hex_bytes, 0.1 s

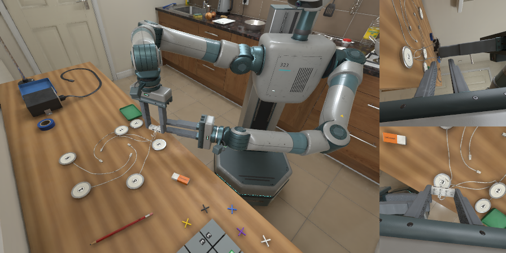R -118 469 525, 0 100 0, -91 0 42, 54. L -71 477 539, -97 0 24, 0 -100 0, 28. Camera 574, 1 66 75, 100 -1 0

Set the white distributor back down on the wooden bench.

88B8BD8757FB7F98C6A7480180478F800800800B93
